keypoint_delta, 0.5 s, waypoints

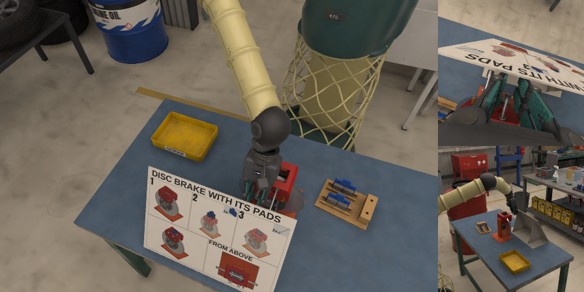R 51 737 362, -14 94 -30, -91 0 40, 22. Base. Camera 976, -5 80 59, 100 6 0

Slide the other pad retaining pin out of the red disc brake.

R511509527500499499500499499 B500500500
